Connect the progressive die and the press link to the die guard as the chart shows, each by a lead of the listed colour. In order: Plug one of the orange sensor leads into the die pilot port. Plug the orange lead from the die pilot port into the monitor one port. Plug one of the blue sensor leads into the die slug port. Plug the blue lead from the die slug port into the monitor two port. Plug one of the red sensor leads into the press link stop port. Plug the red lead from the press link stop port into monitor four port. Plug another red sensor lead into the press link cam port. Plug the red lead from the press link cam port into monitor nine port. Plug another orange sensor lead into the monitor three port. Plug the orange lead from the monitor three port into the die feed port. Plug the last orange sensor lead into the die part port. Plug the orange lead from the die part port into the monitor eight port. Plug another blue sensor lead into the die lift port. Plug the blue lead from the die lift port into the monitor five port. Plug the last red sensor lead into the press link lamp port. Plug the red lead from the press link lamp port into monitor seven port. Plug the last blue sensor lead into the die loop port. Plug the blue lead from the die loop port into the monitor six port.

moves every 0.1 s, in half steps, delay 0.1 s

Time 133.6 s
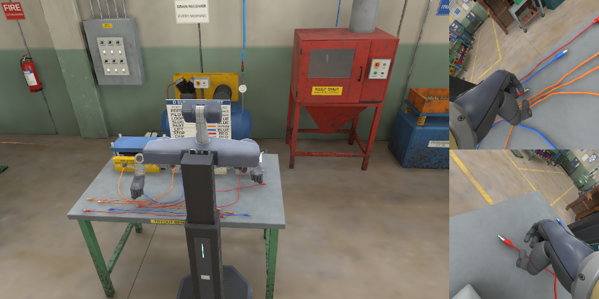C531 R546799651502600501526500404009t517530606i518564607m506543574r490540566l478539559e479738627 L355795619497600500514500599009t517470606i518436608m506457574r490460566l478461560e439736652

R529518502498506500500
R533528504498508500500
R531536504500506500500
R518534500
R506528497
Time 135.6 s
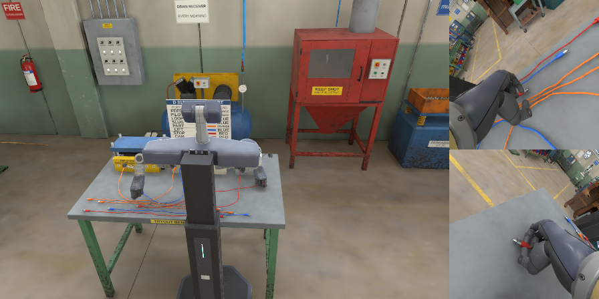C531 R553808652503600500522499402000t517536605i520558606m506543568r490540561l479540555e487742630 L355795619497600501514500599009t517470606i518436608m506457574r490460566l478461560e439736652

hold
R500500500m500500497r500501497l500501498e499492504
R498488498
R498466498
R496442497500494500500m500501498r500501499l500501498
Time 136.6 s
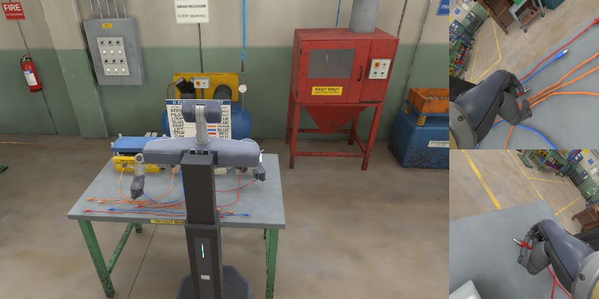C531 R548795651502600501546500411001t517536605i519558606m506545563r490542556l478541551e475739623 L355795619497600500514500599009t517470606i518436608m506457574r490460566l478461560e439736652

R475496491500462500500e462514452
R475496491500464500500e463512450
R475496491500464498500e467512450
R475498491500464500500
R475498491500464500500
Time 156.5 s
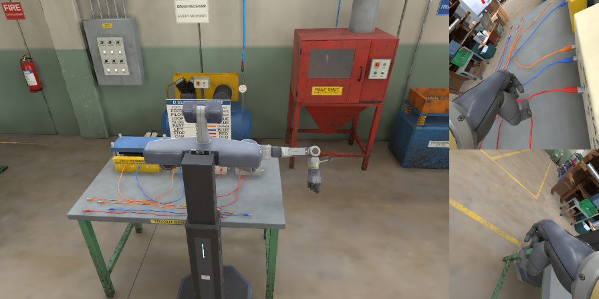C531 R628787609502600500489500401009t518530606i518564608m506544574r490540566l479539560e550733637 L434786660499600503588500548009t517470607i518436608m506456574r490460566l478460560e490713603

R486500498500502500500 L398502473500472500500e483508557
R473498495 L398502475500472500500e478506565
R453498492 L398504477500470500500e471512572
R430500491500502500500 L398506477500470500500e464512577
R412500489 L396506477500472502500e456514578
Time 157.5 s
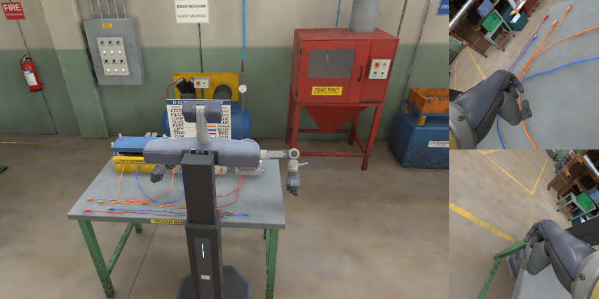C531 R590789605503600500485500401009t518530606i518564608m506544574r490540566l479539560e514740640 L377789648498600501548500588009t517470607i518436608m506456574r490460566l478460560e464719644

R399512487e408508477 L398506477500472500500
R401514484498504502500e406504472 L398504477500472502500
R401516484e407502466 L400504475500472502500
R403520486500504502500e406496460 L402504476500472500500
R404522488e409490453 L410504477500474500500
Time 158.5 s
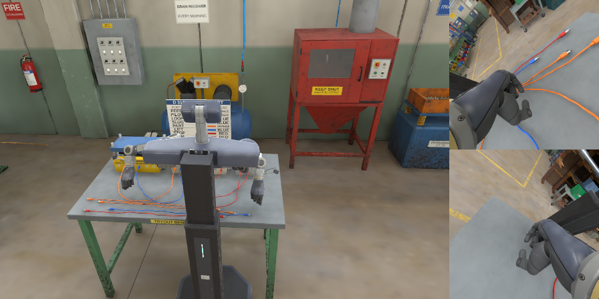C531 R542798599503600500480500402009t518530606i518564608m506544574r490540566l479539560e470737619 L336791639497600500509500600009t517470607i518436608m506456574r490460566l478460560e417723660

R490504499
R494502499 L502498500
hold
hold
hold
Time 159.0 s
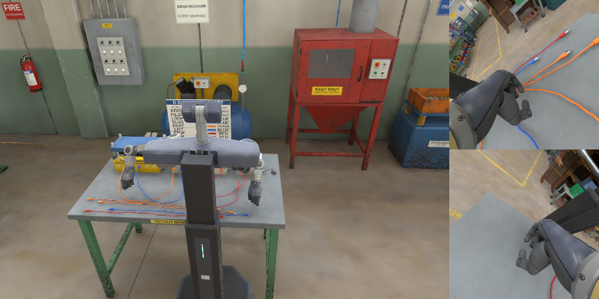C531 R539799598502600500480500402009t518530606i518564608m506544574r490540566l479539560e467736617 L336791639497600500509500600009t517470607i518436608m506456574r490460566l478460560e417723660

hold
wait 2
L504498499
R504500498 L506496499
hold
hold
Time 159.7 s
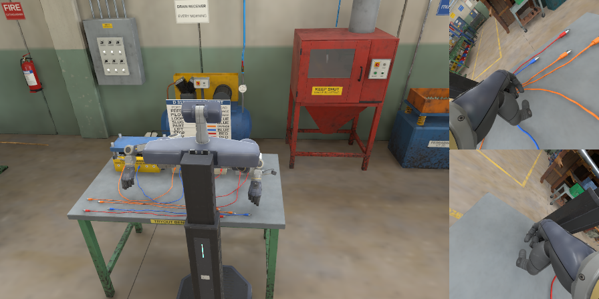C531 R540799598502600500480500402009t518530606i518564608m506544574r490540566l479539560e467736617 L336791639497600500509500600009t517470607i518436608m506456574r490460566l478460560e418723660

hold
hold
B499505500
B498514500
B496525499
B495535499
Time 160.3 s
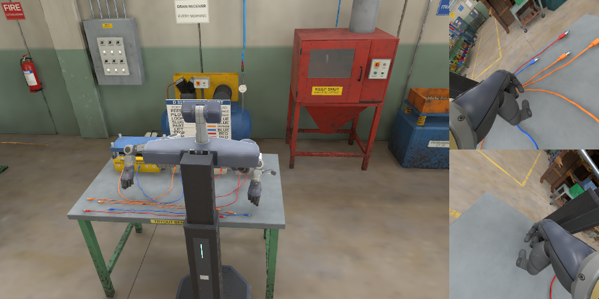C531 R537799598502600500480500402009t518530606i518564608m506544574r490540566l479539560e461736617 L333790639496600500509500600009t517470607i518436608m506456574r490460566l478460560e412723660

B494543500
B492550500
B491554499
B491557499
B492558499
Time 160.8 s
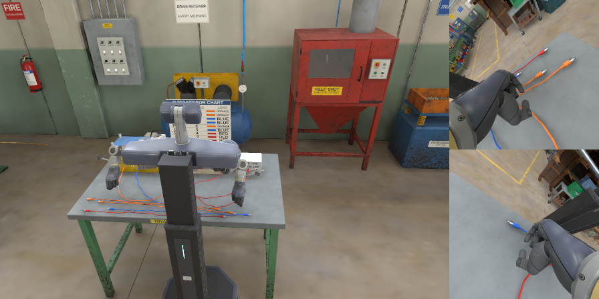C531 R509799597502600500479500402009t518530606i518564608m506544574r490540566l479539560e433736616 L306791639497600500510500600009t517470607i518436608m506456574r490460566l478460560e384723659

B492557499
B492553499
B493547499
B494540499
B495532500
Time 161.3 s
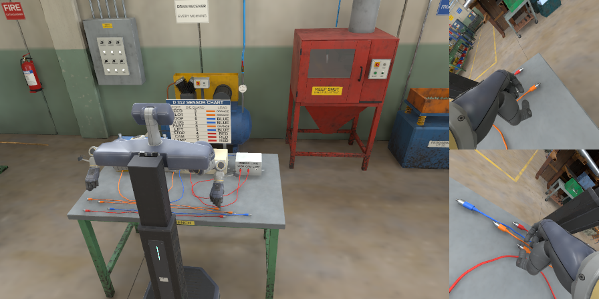C531 R481799597503600500479500402009t518530606i518564608m506544574r490540566l479539560e410736616 L278791639497600500510500600009t517470607i518436608m506456574r490460566l478460560e360723659

L506496497500500500500 B496523500
B498512500
hold
L506496499
hold
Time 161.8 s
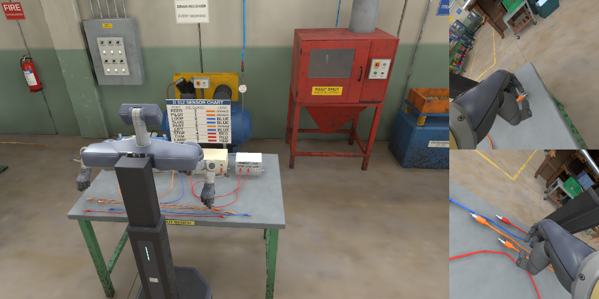C531 R471799597502600500479500402009t518530606i518564608m506544574r490540566l479539560e399736616 L268791638498600500510500600009t517470607i518436608m506456574r490460566l478460560e350723659

hold
hold
hold
hold
hold
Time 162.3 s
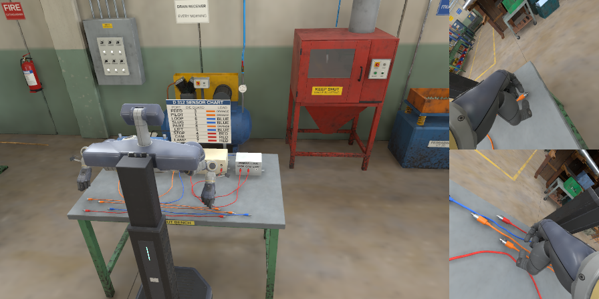C531 R471799597503600500479500402009t518530606i518564608m506544574r490540566l479539560e399736615 L268791639498600500510500600009t517470607i518436608m506456574r490460566l478460560e349723659

hold
R514508496500502500500 L502498498
R523516493500504500500
R525524493500504500500
R522530495500504500500
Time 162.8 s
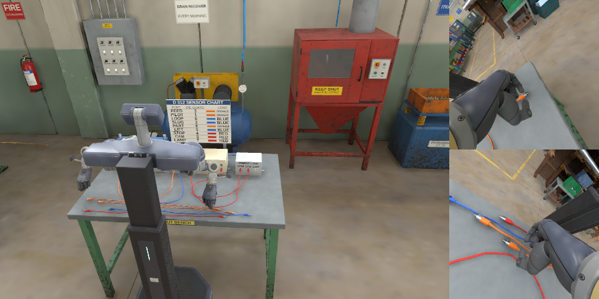C531 R474801596502600499477500403009t518530606i518564608m506544574r490540566l479539560e403739618 L268791639497600500510500600009t517470607i518436608m506456574r490460566l478460560e349723659

R512530496
R504526497
R500514498
R502504498
Ri500500501
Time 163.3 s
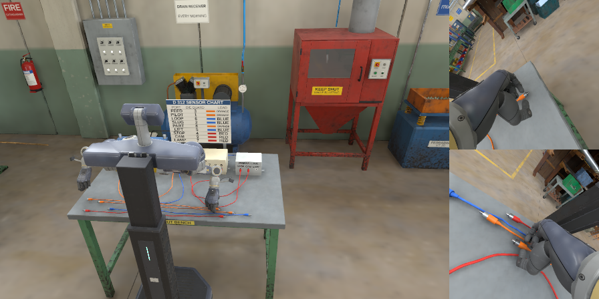C531 R476807595502600499476500403009t518530606i518564607m506544574r490540566l479539560e405741618 L268791639497600500510500600009t517470607i518436608m506456574r490460566l478460560e349723659

Rt500505500i500496501
hold
hold
Ri501496501
Rt500499500
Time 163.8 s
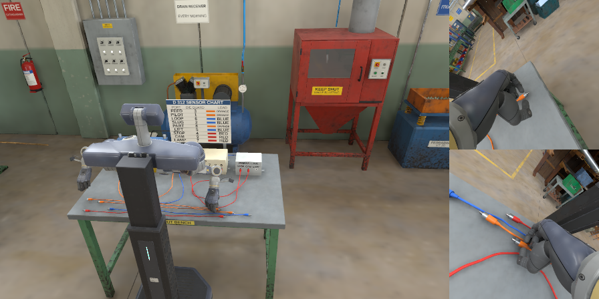C531 R476807595503600499476500403003t518534606i518561607m506544574r490540566l479539560e405741618 L268791639497600500510500600009t517470607i518436608m506456574r490460566l478460560e349723659

Rt500500498i500497499
Rt501510495i501490495m500500498r500500498l500500498
Rt502518490i503484491m500500497r500500497l501500497
Rt502519490i503483490m500500497r500500497
Rt502519489m500500497r500500497l501501497
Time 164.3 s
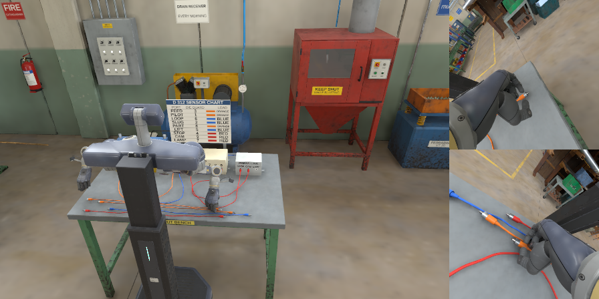C531 R476807595502600499475500403001t518535606i518558607m506544572r490540564l479539557e405741618 L268791639497600500510500600009t517470607i518436608m506456574r490460566l478460560e349723659

Ri503482489m500500497r500500497
Rm500500497r500500497l500500498
Rm500500497r500500497l500500498
hold
R502498500m500500497r500501497l500501498
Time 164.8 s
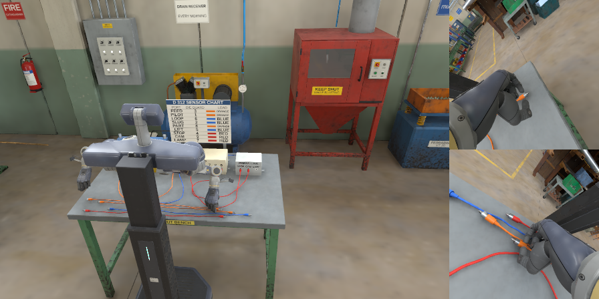C531 R476807595502600499476500403000t518536606i519559607m506544567r490540559l479540554e405741618 L268791639497600500510500600009t517470607i518436608m506456574r490460566l478460560e349723659

R502488500
R504472497t502519488i503481488m500500497l500501498
R501456496
R500456498m500501499r500501499l500501499
R500468498
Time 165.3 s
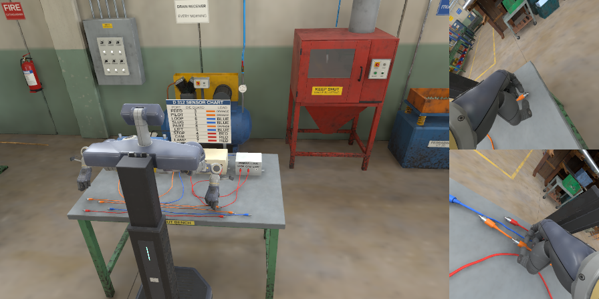C531 R476800596502600499476500403000t518536606i519558608m506544563r490541557l478541551e404739619 L268791639497600500510500600009t517470607i518436608m506456574r490460566l478460560e349723659

R502482498
R502492500r499501499
R504496497
hold
hold
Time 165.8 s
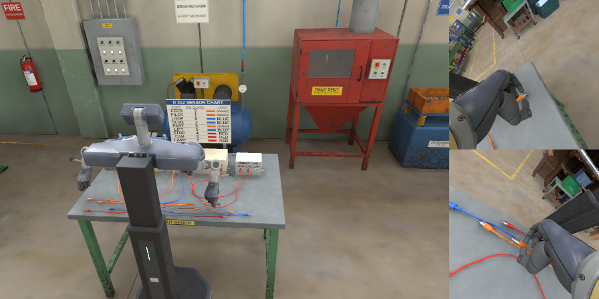C531 R476796596502600499476500403001t518536606i518558608m506545563r490542556l478542551e404738620 L268791639497600500510500600009t517470607i518436608m506456574r490460566l478460560e349723659

hold
hold
R496500503500496500500
R489500510502490500500
R481498521502484500500
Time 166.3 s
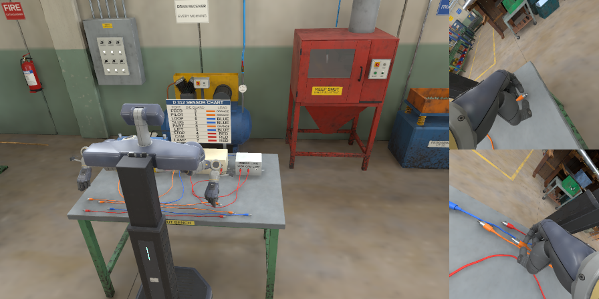C531 R476796596503600499477500403001t518536606i518558608m506545563r490542556l478542551e403738619 L268791639497600500510500600009t517470607i518436608m506456574r490460566l478460560e349723659

R474498530502478498500
R467498539504470497500
R461498544504466497500
R461498544504464497500e458480443
R462498546504464497500e464480446
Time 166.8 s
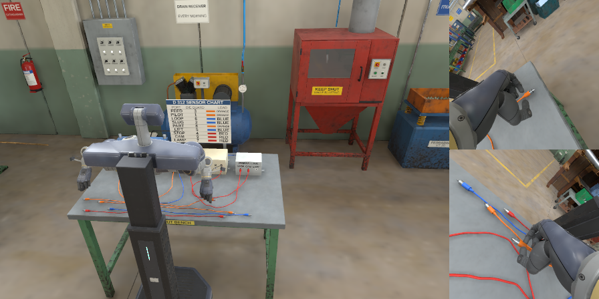C531 R467796607505600503504503400001t518536606i518558608m506545563r490542556l478542551e389733604 L268791639497600500510500600009t517470607i518436608m506456574r490460566l478460560e349723659

R460498546504466497500
R460498544504466497500
R461498544504464499500
R462498546504464497500
R462498546504466497500
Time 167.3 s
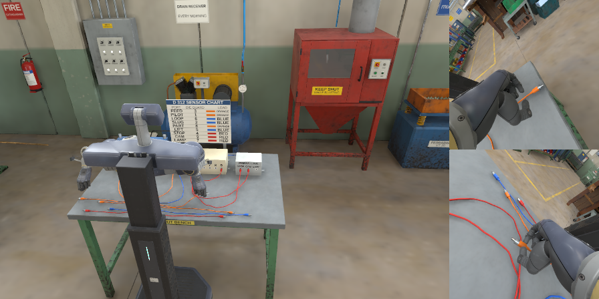C531 R455795620505600508538505408001t518536606i518558608m506545563r489542556l478542551e383731589 L268791639497600500510500600009t517470607i518436608m506456574r490460566l478460560e349723659

R462496546504466497500
R461496544504464497500
R460498544504464497500e495498475
R462498546504466497500
R462498546504466499500
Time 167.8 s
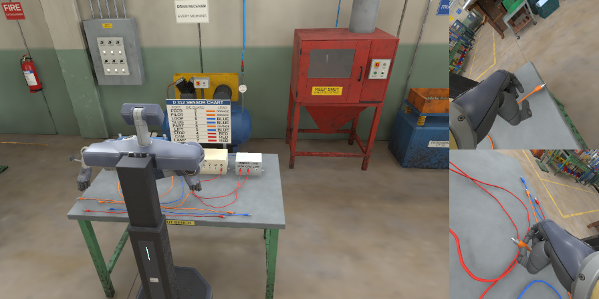C531 R444794633505599512567506426001t518536606i518558608m506545563r490542556l478542551e381731581 L268791639497600500510500600009t517470607i518436608m506456574r490460566l478460560e349723659

R461498544504464499500
R461498544504464497500
R461496544504466497500
R462496546504466497500e501504492
R462498546506464497500e501502494
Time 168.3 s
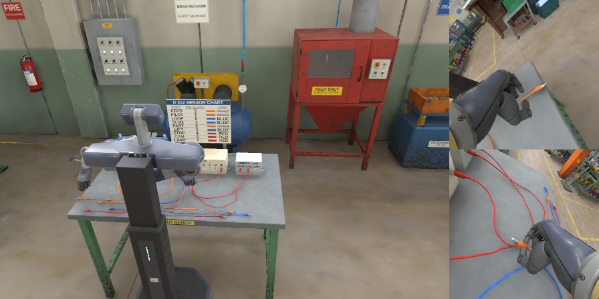C531 R432794647502599516588506452001t518536606i518558608m506545563r489542556l478542551e382733577 L268791639497600500510500600009t517470607i518436608m506456574r490460566l478460560e349723659

R463498543504464497500e501504496
R467496539504468497500e502504500
R470496534504474499500
R481498521502482500500
R491500509502490500500
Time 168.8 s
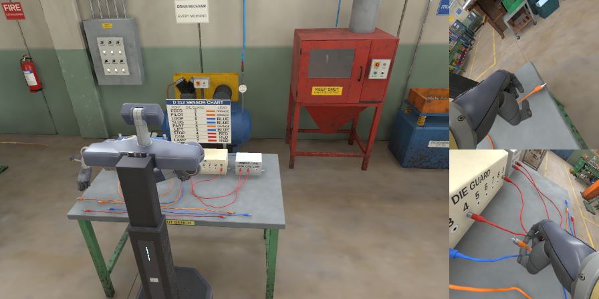C531 R423793658499598519598505480001t518536606i518558608m506545563r490542556l478542551e382733576 L268791639497600500510500600009t517470607i518436608m506456574r490460566l478460560e349723659

R497500505
R498498502
hold
R502498498500498500500
hold
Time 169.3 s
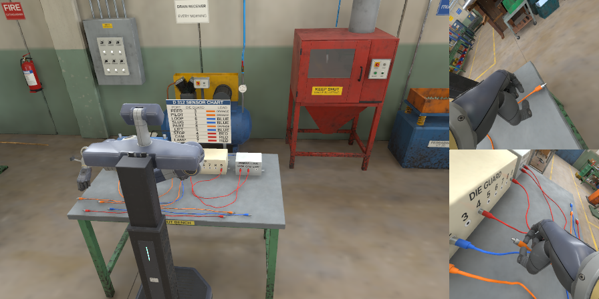C531 R422793660498598519598505483001t518536606i518558608m506545563r489542556l478542551e382734576 L268791639497600500510500600009t517470607i518436608m506456574r490460566l478460560e349723659

hold
R504498512498498500500 L501504490
R506498529494494501500 L500514482500498500500
R507496552490490503500 L500526472
R507494568490488503500e509482580 L499532466500498500500
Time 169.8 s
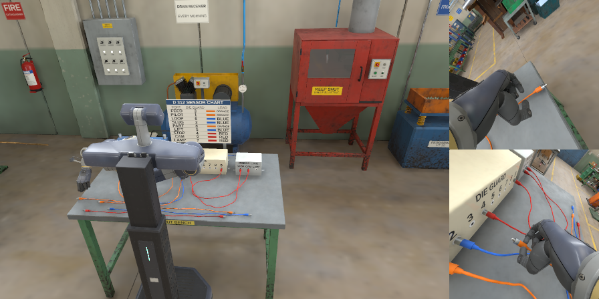C531 R422793664497599516599505487001t518536606i518558608m506545563r489542556l478542551e383733584 L268793636498600500509500600009t517470607i518436608m506456574r490460566l478460560e349725658

R507498566492490501500 L498524470
R508504555496494501500 L500514482502498502500
R508506541 L500506488
R506506531500500502500
R503504524 L501500496
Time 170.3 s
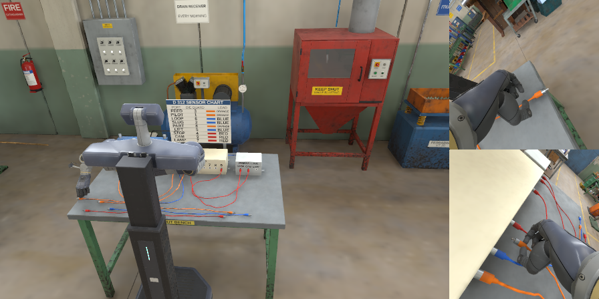C531 R424794680496599510600505493001t518536606i518558608m506545563r489542556l478542551e387732599 L267799631497600501508500600009t517470607i518436608m506456574r490460566l478460560e348728658

R502502518
R504500516
R504500514
R502500512
R500500514 L502498498
